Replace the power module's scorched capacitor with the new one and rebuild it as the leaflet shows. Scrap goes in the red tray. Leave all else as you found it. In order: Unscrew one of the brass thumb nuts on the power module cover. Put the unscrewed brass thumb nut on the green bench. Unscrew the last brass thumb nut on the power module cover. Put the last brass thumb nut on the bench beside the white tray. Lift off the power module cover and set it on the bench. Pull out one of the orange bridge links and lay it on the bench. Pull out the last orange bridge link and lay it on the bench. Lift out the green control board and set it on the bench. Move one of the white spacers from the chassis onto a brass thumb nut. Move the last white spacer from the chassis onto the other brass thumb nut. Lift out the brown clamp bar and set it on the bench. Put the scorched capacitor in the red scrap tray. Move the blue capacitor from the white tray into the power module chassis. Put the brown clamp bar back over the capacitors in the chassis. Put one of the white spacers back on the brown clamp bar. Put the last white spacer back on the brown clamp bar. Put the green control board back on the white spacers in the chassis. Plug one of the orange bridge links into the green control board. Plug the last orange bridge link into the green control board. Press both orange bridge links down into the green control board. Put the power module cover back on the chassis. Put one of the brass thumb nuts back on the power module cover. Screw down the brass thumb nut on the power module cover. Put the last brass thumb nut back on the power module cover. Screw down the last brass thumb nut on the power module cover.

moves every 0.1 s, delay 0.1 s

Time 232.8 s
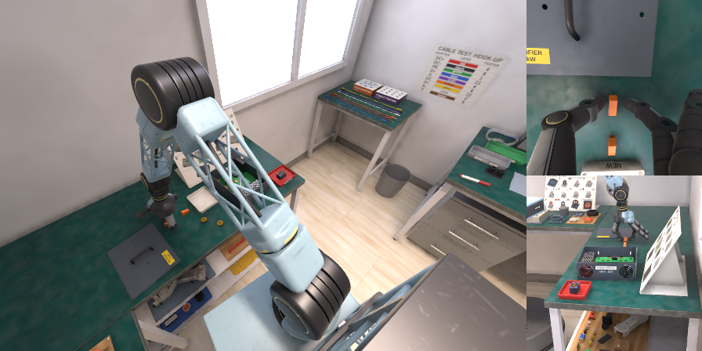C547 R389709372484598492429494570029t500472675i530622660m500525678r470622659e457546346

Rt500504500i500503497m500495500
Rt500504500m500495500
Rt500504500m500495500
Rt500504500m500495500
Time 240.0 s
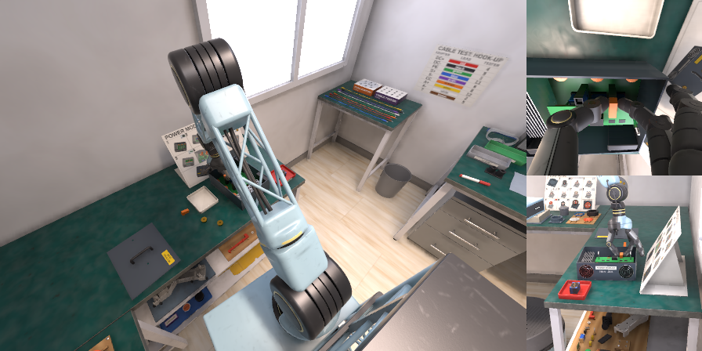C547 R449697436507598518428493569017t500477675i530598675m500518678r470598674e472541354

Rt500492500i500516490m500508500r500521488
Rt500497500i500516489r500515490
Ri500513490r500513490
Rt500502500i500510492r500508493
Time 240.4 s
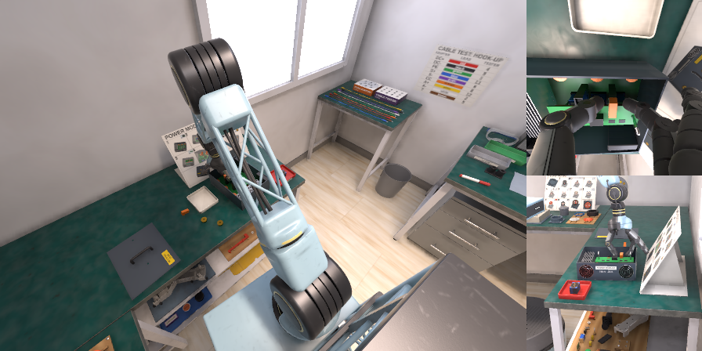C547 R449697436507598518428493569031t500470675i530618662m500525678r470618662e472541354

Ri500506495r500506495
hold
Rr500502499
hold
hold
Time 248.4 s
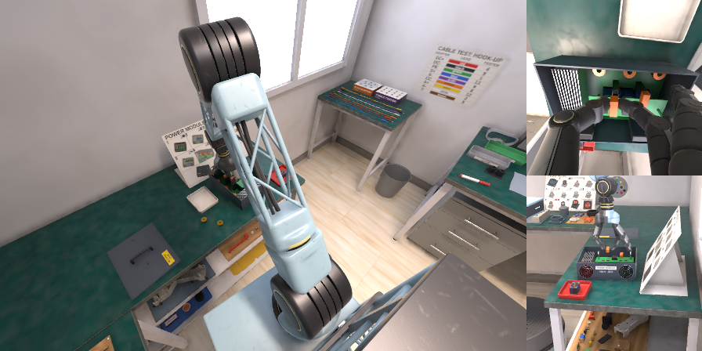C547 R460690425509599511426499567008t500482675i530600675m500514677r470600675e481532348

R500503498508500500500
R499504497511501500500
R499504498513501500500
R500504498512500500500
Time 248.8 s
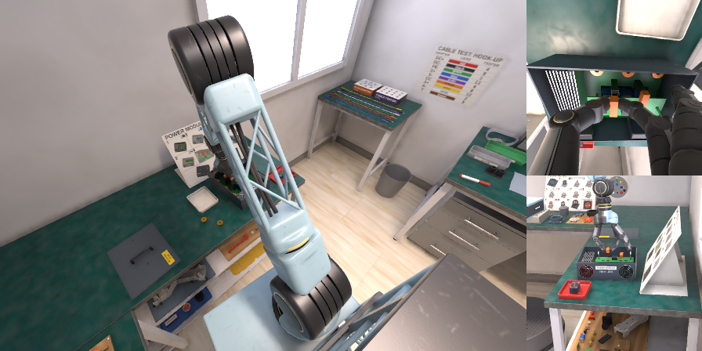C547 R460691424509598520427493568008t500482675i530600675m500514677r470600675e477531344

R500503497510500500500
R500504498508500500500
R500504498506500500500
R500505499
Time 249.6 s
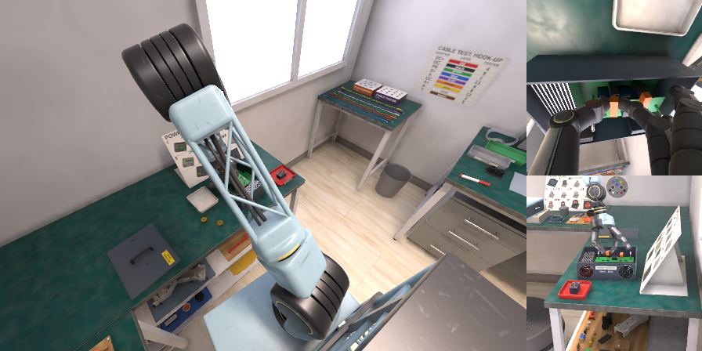C547 R461695423508593537427481566008t500483675i530600675m500514677r470600675e465534336

R499502498499500499500
R499502500494500499500
R499502502489499499500e520501522
R501503505486499499500
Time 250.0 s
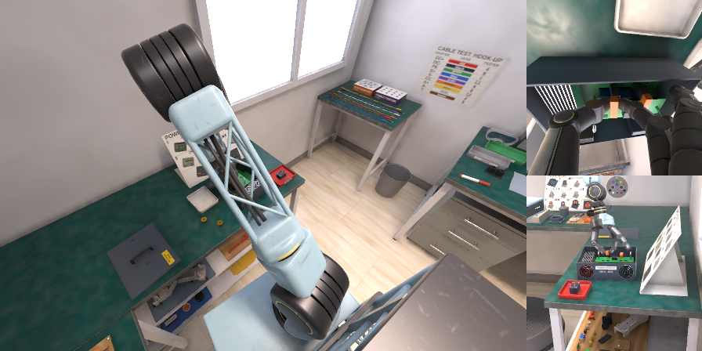C547 R461695423509594532427485566008t500483674i530600675m500514677r470600675e468533340

R499504505484499499500
R500505505487500500500
R501506503493500501500
R500506500
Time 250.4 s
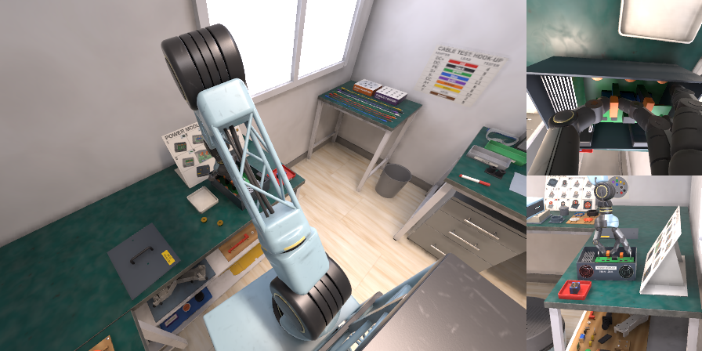C547 R460695424510598515426497567008t500483674i530600675m500514677r470600675e475535347

R500506499499500501500
R501505500
hold
R501504499
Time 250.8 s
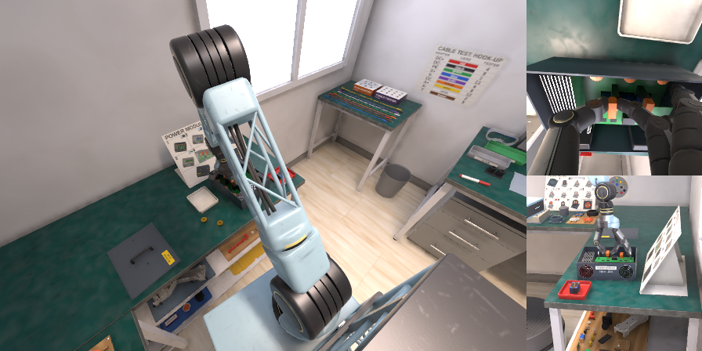C547 R460696425509599514426498567005t500483674i530600675m500511676r470600675e476535349

R501502499
R501499499
R500497500
R500495500
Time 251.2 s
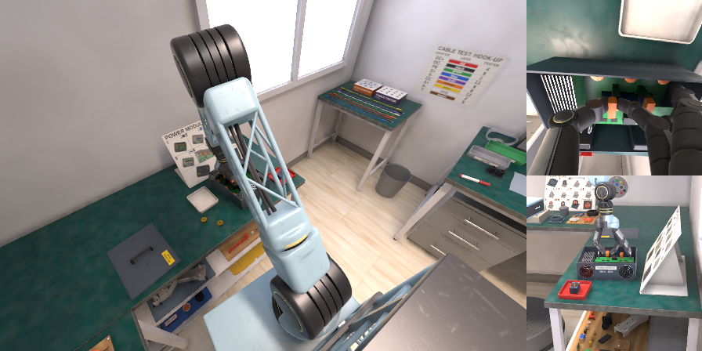C547 R460696424509599513426498567005t500483674i530600675m500511676r470600675e477535349

R500493500
R501492500
R501494501
hold
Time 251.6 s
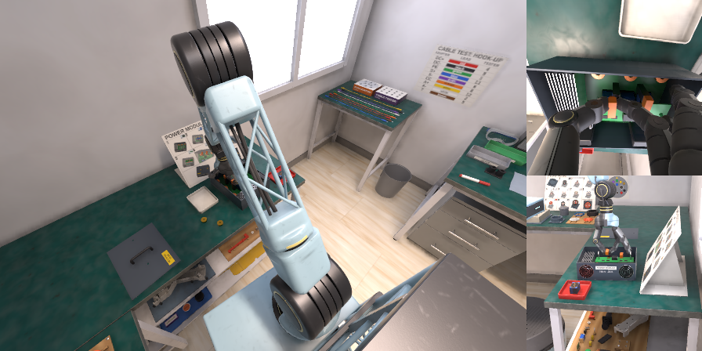C547 R461693424509599513426498567005t500483674i530600675m500511676r470600675e478533348

hold
hold
R498501500502501499500
R497501501505501498500
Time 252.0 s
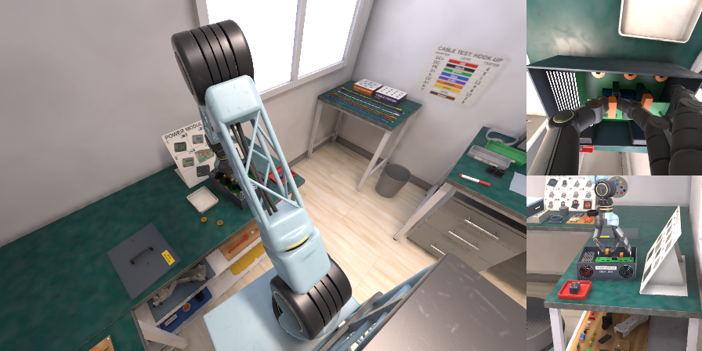C547 R460693424510599514426498568005t500483674i530600675m500511676r470600675e477534347

R496501500507501497500
R498501500507501497500
R499501500507500497500
R499501500507500497500
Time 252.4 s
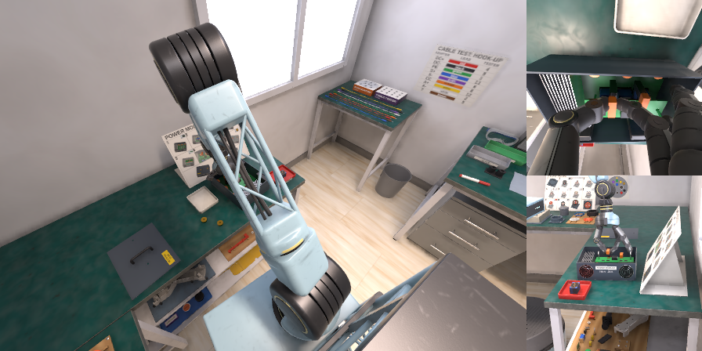C547 R459693425513596523427494568005t500483674i530600675m500511676r470600675e469534342

R499502499506501497500
R499504499504501498500
R500505500503500499500
R500505500
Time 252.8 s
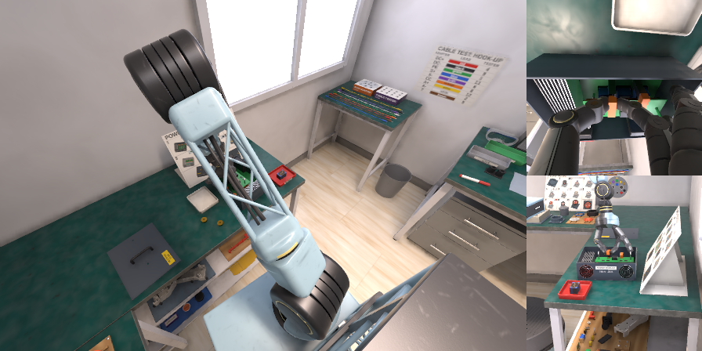C547 R459695425516594530427491568005t500483674i530600675m500511676r470600675e462536338

R500504498
R501502498
R500502497499500499500
R499503497498500499500
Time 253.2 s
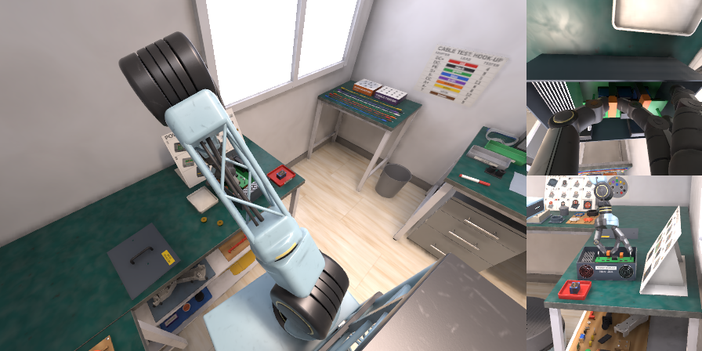C547 R459695425516594530427491568006t500483674i530600675m500512677r470600675e461537337

R498503500493499499500
R498503503487499499500e518505525
R500504506484499499500
R499505505484500499500
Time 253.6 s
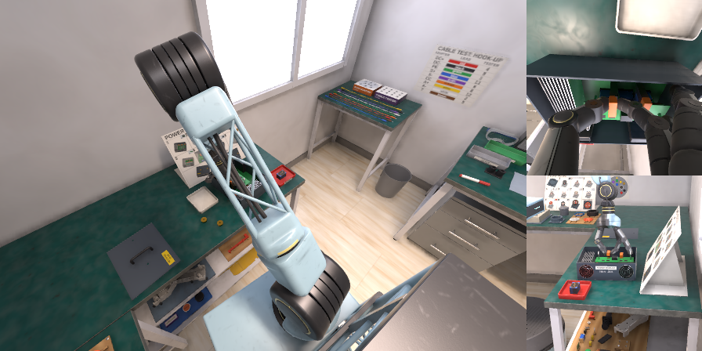C547 R459695425518597516426503567007t500482674i530600675m500512677r470600675e467538345

R499507504489500500500
R500508502495500502500
R500506500498500502500
hold
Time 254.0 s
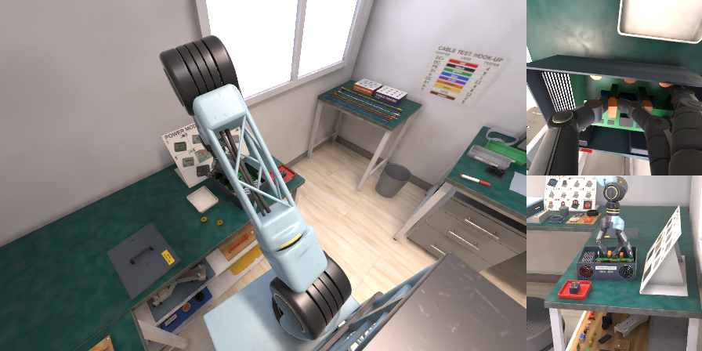C547 R459696426517598507426509567007t500481675i530600675m500512677r470600675e471540351

hold
hold
hold
hold
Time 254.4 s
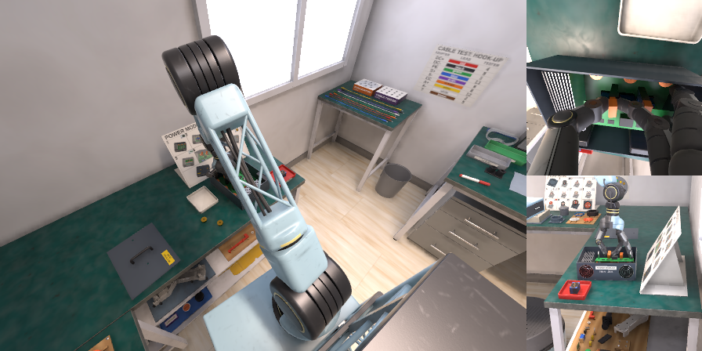C547 R459696426517598506426509567008t500481675i530600675m500512676r470600675e471540351

hold
Rt500513496i500499500m500483492
Rt500506498m500492497
Rt500500499i500501500m500499500
Rt500499500i500501500m500501500
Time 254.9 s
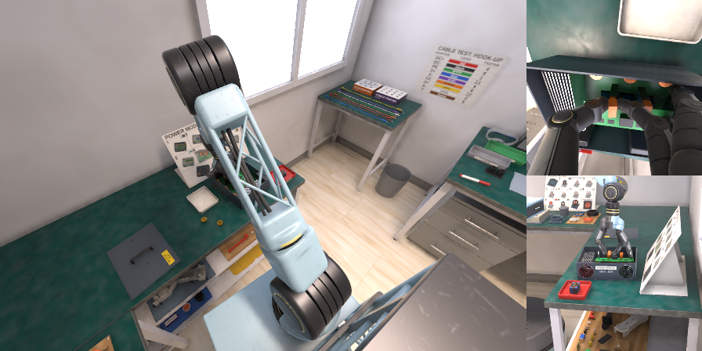C547 R459696426517598506426509567009t500480675i530599675m500512677r470600675e471540351

hold
Rt500499500
Rt500499500m500501500
Rt500495500i500503498m500506500r500503499
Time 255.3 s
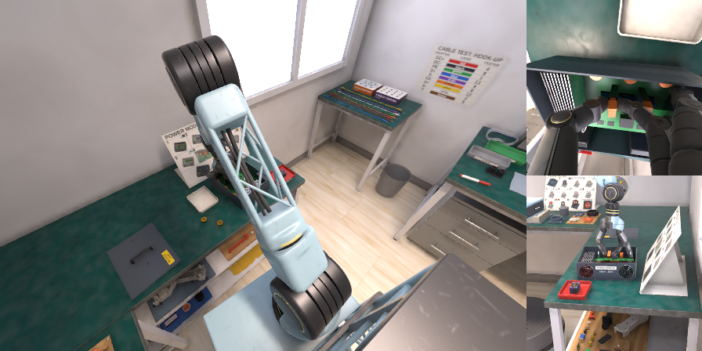C547 R459697426517598507426508567012t500478675i530600675m500514677r470600674e471540351

Rt500491500i500512492m500512500r500512493
Ri500518488m500511501r500514491
Rt500496500i500518487r500521483
Rt500500501i500513490m500509502r500513489
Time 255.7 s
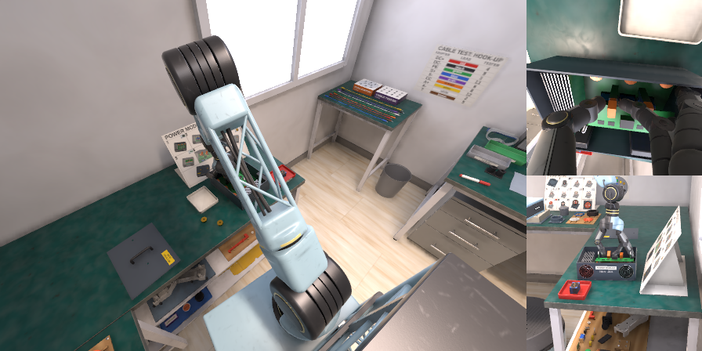C547 R459697426517598506426508567026t500471675i530613666m500520676r470611668e471540351

R498501501t500502501i500506495m500508502r500512490
Ri500507494m500508502r500512490
Ri500508493r500513489
Ri500510492m500507502r500513488
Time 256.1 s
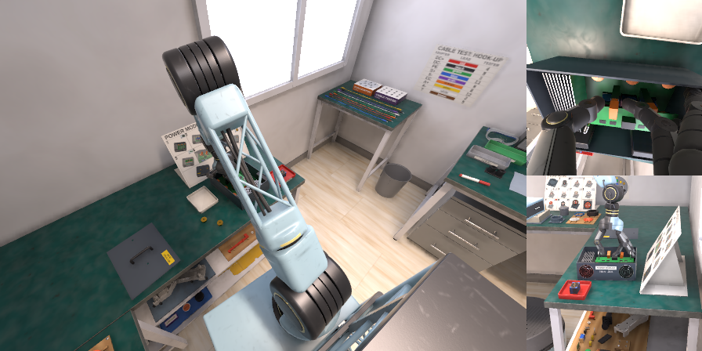C547 R459697425517598506426509567029t500472676i530617663m500524678r470615666e471540352

Ri500510492r500513488
Ri500511491m500506501r500514487
Ri500511490r500515486
Ri500515486r500516484
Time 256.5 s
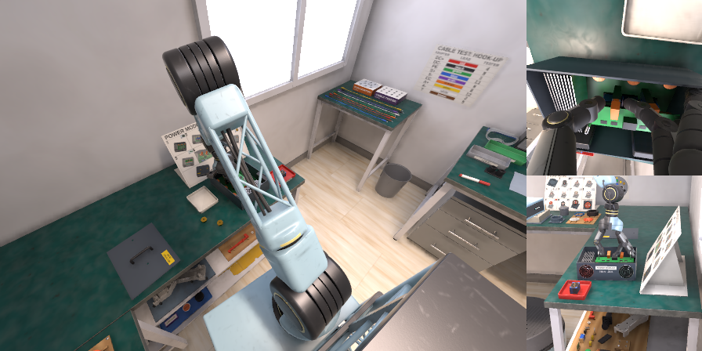C547 R460697425518598505426510567032t500472676i530618663m500527679r470616664e471540352

Ri500516485r500516484
Ri500517484m500503500r500517483
Rm500502500r500517482
Rr500518481
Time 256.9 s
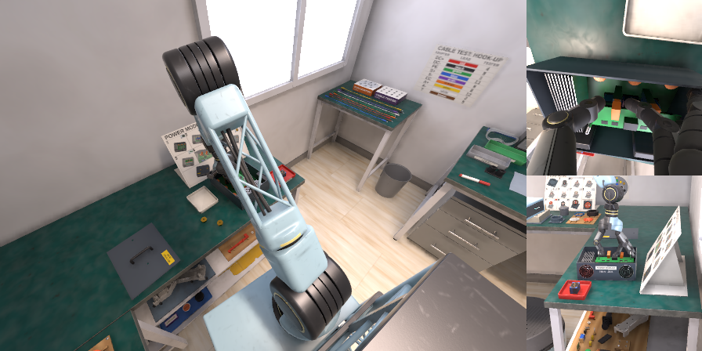C547 R460698425518598505426510567033t500472676i530620661m500528679r470618663e471540352

Ri500516484m500501500r500518481
Ri500517483r500518480
Rm500499500r500519479
Ri500517482r500518480
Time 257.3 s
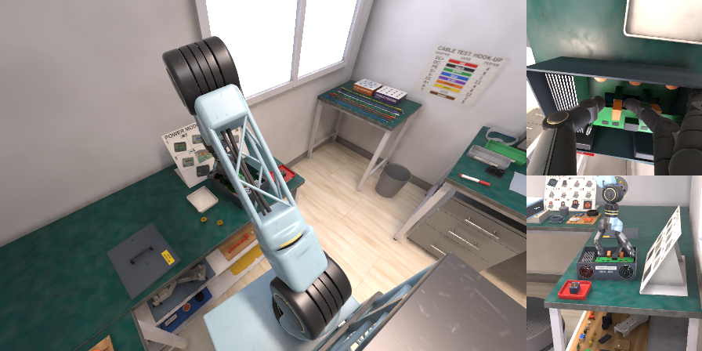C547 R460698425518598505427510567033t500472676i530621660m500528678r470619662e471540352

Ri500518481r500517481
Rr500516481
Ri500517482m500499500r500516481
R493498506501499502500i500518481r500516481
R494497506500500505500i500518480r500516481
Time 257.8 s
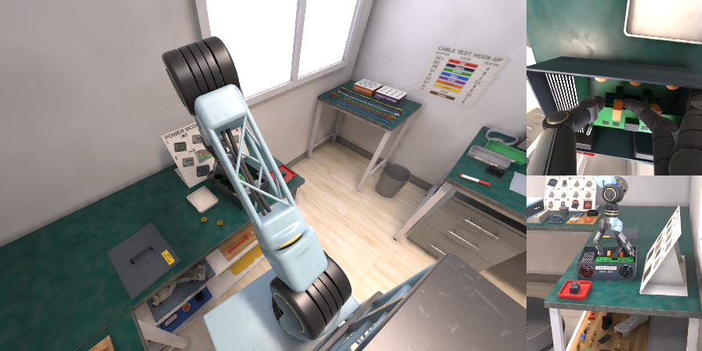C547 R460698425518598505427511567031t500472676i530621660m500527678r470619662e471540352

R495495506500500508500i500520479r500516481
R496493506500501510500i500520478
R496491506500501511500
R496491507500502512500i500520478r500516482
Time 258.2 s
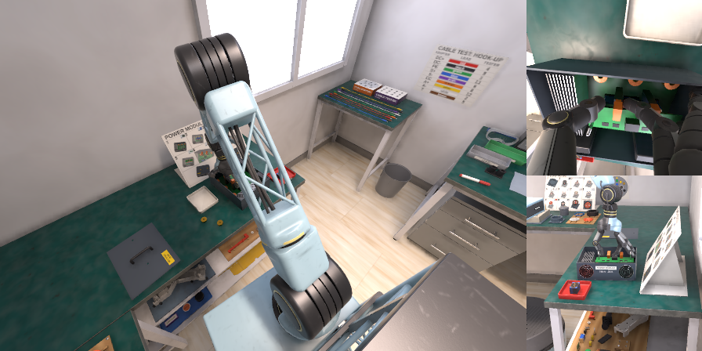C547 R461697424510599501427507567031t500472676i530622659m500526678r470620661e479538355

R497493508500502513500i500521477r500516482
R496494509500502513500i500521476r500516482
R496495509500502511500
R495495510501503509500i500522475
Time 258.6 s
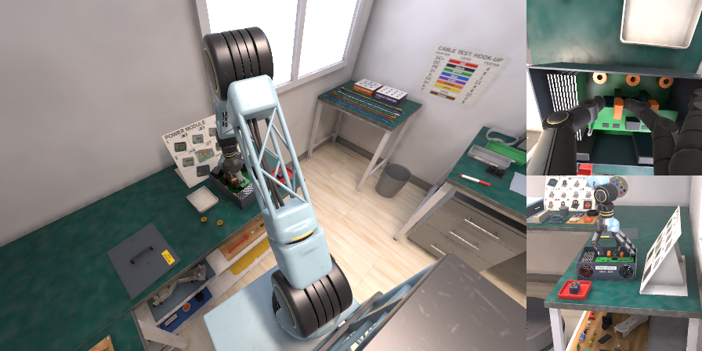C547 R461696425497600497427499568031t500472676i530632650m500526678r470620662e491537360

Ri500495505r500517481
R497496507i500491510r500518480
Ri500492509r500518480
Rr500519479
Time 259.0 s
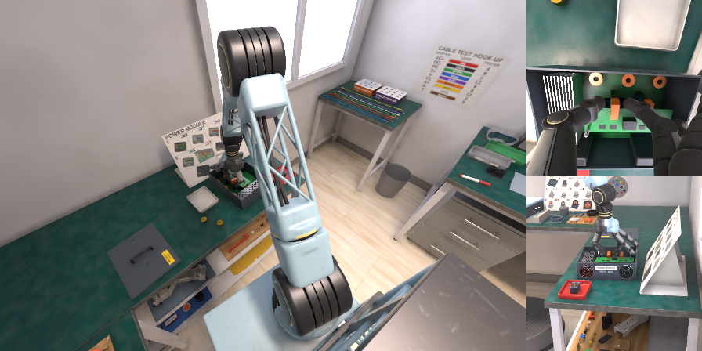C547 R460696425492600497427496569031t500472676i530630652m500526678r470616665e493537361

R499497506i500496504r500519479
R499497505r500519479
R498496502502501500500r500519479
R497495499502500499500r500519479
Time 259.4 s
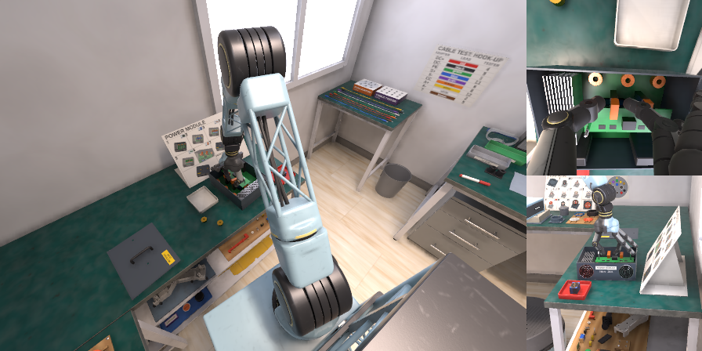C547 R460696425492600497427496569031t500472676i530625657m500526678r470616665e493536360

R497492500505501498500r500519480
R499492501507501497500r500509490
R500495501507500497500r500498501
R500499501505500498500r500496504
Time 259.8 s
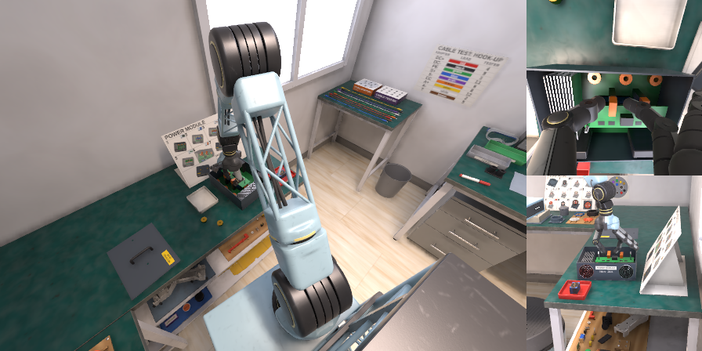C547 R459693426496600504427494569031t500472676i530625657m500526678r470629652e489534355

R501503501r500497503
R501505501501500499500
R501505501r500503498
R500503501
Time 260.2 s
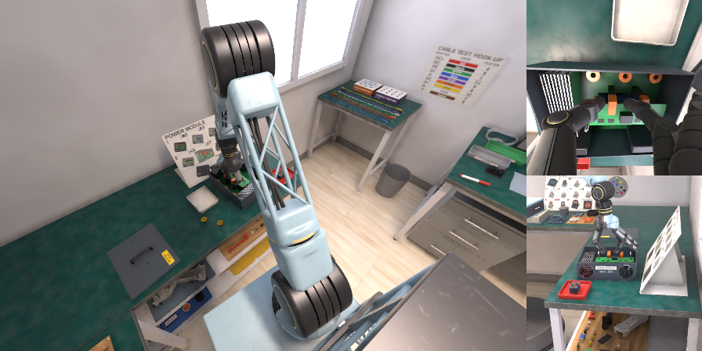C547 R460694426497600507427493568031t500472676i530625657m500526678r470623659e487534355

Rr500501499
hold
hold
Rt500506501i500497503m500496501
Ri500492507
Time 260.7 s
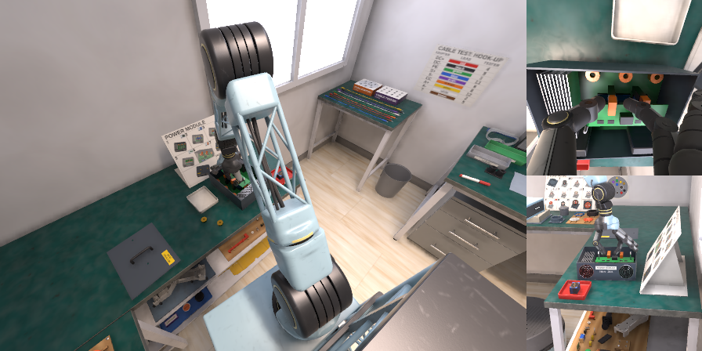C547 R460695426497600507427493568031t500472676i530625657m500526678r470625657e487534355

Rt500507501m500496501
Rt500508500i500492507m500494500
Rt500509499i500492506m500494499
Rt500508499i500492506m500493499
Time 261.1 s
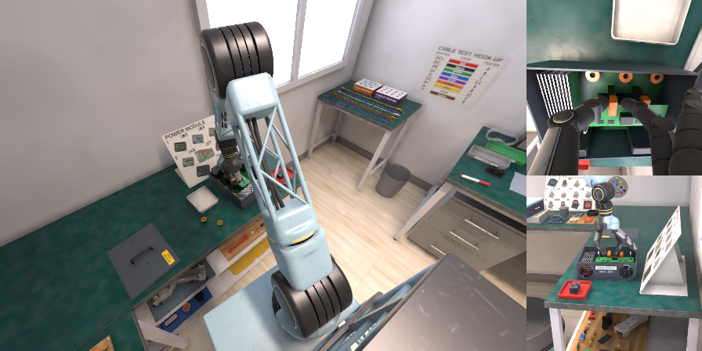C547 R460695426497600507427493568017t500480677i530616665m500520679r470625657e487534355

Rt500510498i500491506m500493498
R500500500t500511497i500492505m500493498
Rt500512496i500495503
Rt500513495i500495503
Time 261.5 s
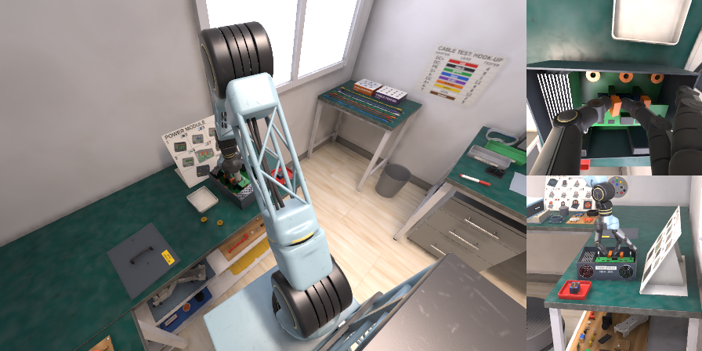C547 R460695426498600507427493568011t500485677i530605672m500519679r470625657e487534355

Rt500514494i500495503
Rt500515493
Rt500496498m500494498
Rm500494498
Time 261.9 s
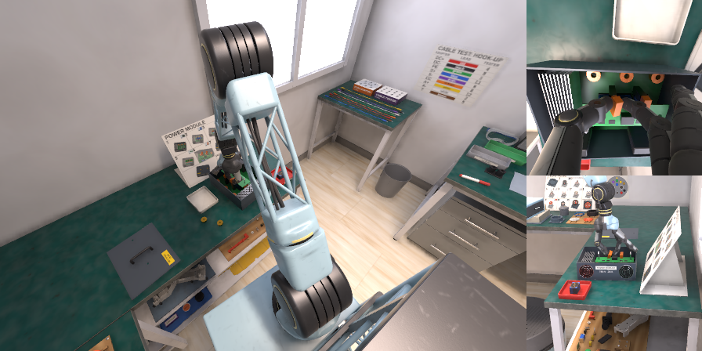C547 R460695426498600507427493568011t500487676i530601675m500521680r470625657e487534355

Rt500496498m500494498
Rt500495498m500497498
Rt500494499m500499499
Rt500491501m500502499
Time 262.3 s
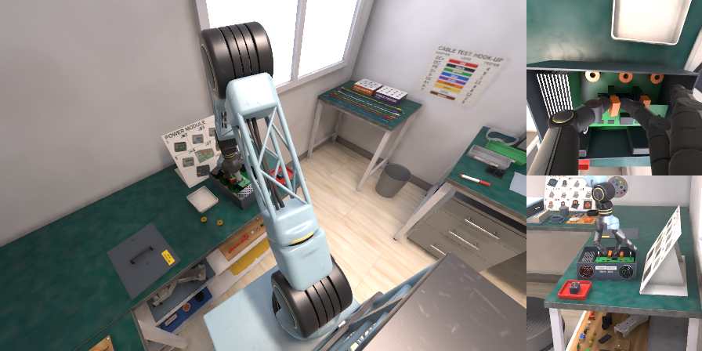C547 R460695426497600507427493568013t500480674i530600675m500517678r470625657e487534355

Rt500491502
Rt500496502m500502500
Rt500500501
Rt500503500
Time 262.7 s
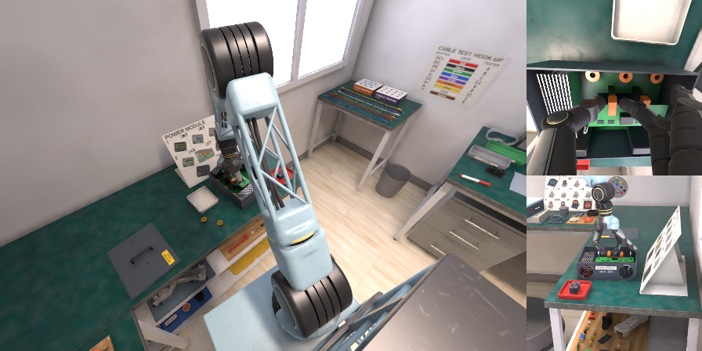C547 R460695426497600507427493568021t500474676i530600675m500519677r470625657e487534355

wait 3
Rt500508500m500496500
Rm500496501
Rt500507500
Rm500496501
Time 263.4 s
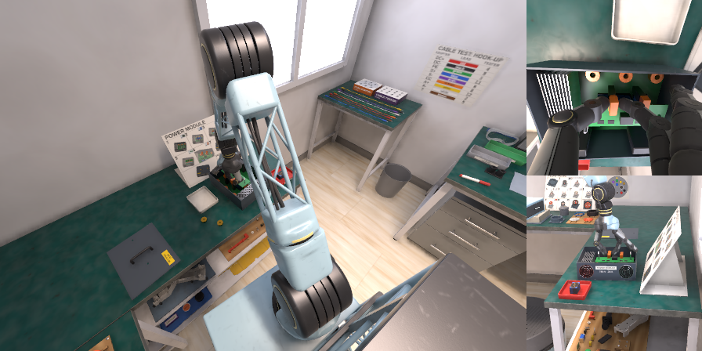C547 R460695426497600507427493568012t500481676i530600675m500516679r470625657e487534355

Rt500505500
Rt500507499
Rt500509499m500495500
Rt500509498m500493499
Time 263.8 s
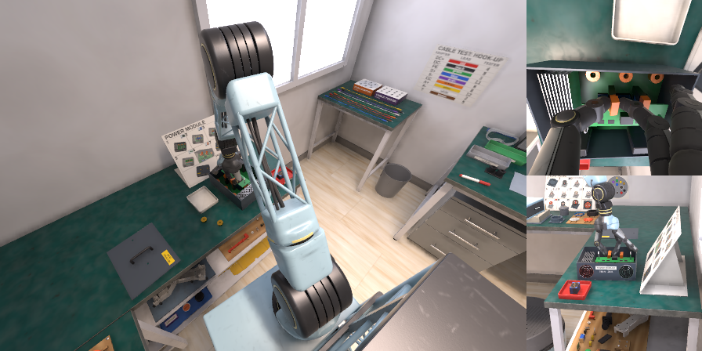C547 R460695426497600507427493568010t500483677i530600675m500517680r470625657e487534355

Rt500509497m500491497
Rt500508496m500491497
hold
hold
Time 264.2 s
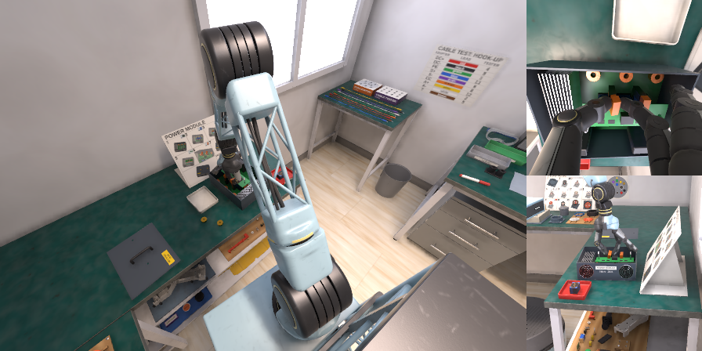C547 R460695426498600507427493568009t500484676i530600675m500517681r470625657e487534355

R500501501501500500500
R501501501503501501500
R502501501505500501500
R502501501505498500500
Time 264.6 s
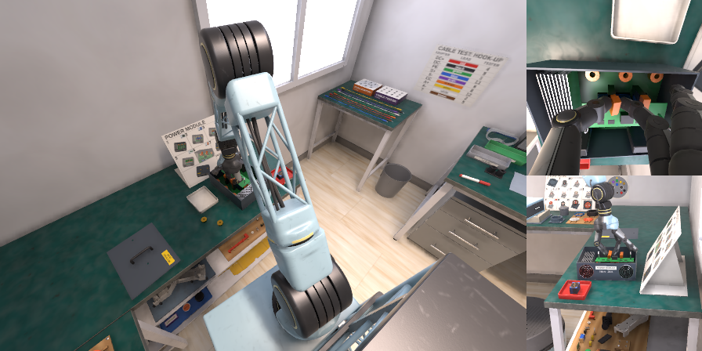C547 R460695426497599511428490568009t500484676i530600675m500517681r470625657e487534354

R501501501504497500500
R501501500505498500500
R501502499508498499500
R499503497511498498500
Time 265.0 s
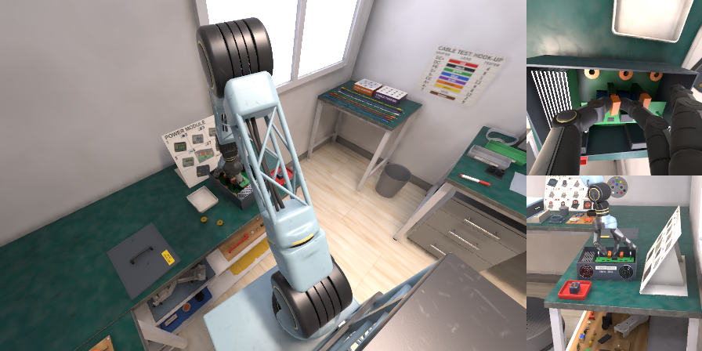C547 R461695426497598519425485565004t500487675i530600675m500514680r470625657e485532351

R499504495512499497500t500494502m500493498
R499504495511499497500t500491503
R499503497509499498500t500489503
R500503498505500499500
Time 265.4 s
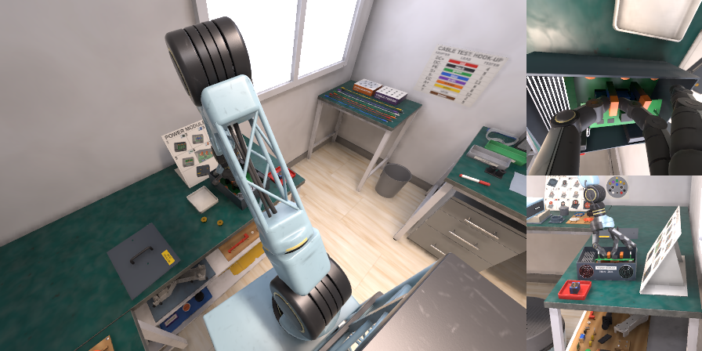C547 R460696425499594534424478561010t500479677i530600675m500512680r470625657e475532344

R501503498502500499500t500498500m500493497
Rt500504498
Rt500511496
R502501499500500500500t500515495
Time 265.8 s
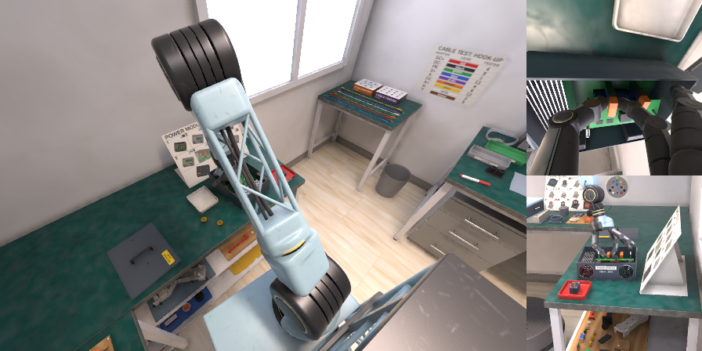C547 R460697425499593536423477560010t500479677i530600675m500513680r470625657e473533342

Rt500514495
R501501499t500513495
Rt500513495
Rt500512496
